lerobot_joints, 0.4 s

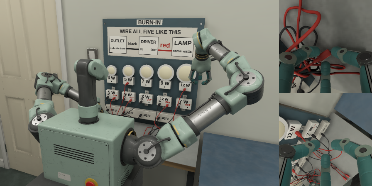R joints 150 51 -110 93 -109 109 3, 503 -327 373, 56 1 -83, -83 -2 -56, 23, tips 0 -19 147, 17 10 146, -17 10 147. L joints 117 45 -124 134 -144 73 -105, 493 184 29, 55 -9 -83, -83 5 -56, 24, tips 0 20 146, 17 -10 147, -17 -10 147. Torso joints 197. Base. Camera -505 -367 583, 91 32 -28, 34 -94 2
{"right_j1.pos": 149.8, "right_j2.pos": 50.7, "right_j3.pos": -110.1, "right_j4.pos": 92.7, "right_j5.pos": -108.6, "right_j6.pos": 108.7, "right_j7.pos": 3.1, "right_grip.pos": 16, "right_thumb_x.pos": 0.0, "right_thumb_y.pos": -19.3, "right_thumb_z.pos": 146.7, "right_index_x.pos": 16.9, "right_index_y.pos": 9.7, "right_index_z.pos": 146.2, "right_middle_x.pos": -16.8, "right_middle_y.pos": 9.9, "right_middle_z.pos": 146.6, "left_j1.pos": 116.7, "left_j2.pos": 44.7, "left_j3.pos": -123.7, "left_j4.pos": 133.7, "left_j5.pos": -143.7, "left_j6.pos": 73.1, "left_j7.pos": -105.3, "left_grip.pos": 17, "left_thumb_x.pos": 0.0, "left_thumb_y.pos": 20.0, "left_thumb_z.pos": 146.2, "left_index_x.pos": 16.8, "left_index_y.pos": -9.7, "left_index_z.pos": 146.5, "left_middle_x.pos": -17.5, "left_middle_y.pos": -9.8, "left_middle_z.pos": 146.7, "t1.pos": 196.6, "forward.pos": 0.0, "left.pos": 0.0, "turn_left.pos": 0.0}

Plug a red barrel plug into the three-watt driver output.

{"right_j1.pos": 149.8, "right_j2.pos": 50.7, "right_j3.pos": -110.1, "right_j4.pos": 92.7, "right_j5.pos": -108.6, "right_j6.pos": 108.7, "right_j7.pos": 3.2, "right_grip.pos": 16, "right_thumb_x.pos": 0.0, "right_thumb_y.pos": -19.3, "right_thumb_z.pos": 146.7, "right_index_x.pos": 17.2, "right_index_y.pos": 9.8, "right_index_z.pos": 146.3, "right_middle_x.pos": -16.1, "right_middle_y.pos": 9.2, "right_middle_z.pos": 145.9, "left_j1.pos": 116.4, "left_j2.pos": 44.5, "left_j3.pos": -123.6, "left_j4.pos": 132.7, "left_j5.pos": -143.4, "left_j6.pos": 72.5, "left_j7.pos": -105.8, "left_grip.pos": 18, "left_thumb_x.pos": 0.0, "left_thumb_y.pos": 20.3, "left_thumb_z.pos": 146.2, "left_index_x.pos": 17.8, "left_index_y.pos": -10.5, "left_index_z.pos": 146.9, "left_middle_x.pos": -19.1, "left_middle_y.pos": -11.4, "left_middle_z.pos": 146.3, "t1.pos": 196.6, "forward.pos": 0.0, "left.pos": 0.0, "turn_left.pos": 0.0}
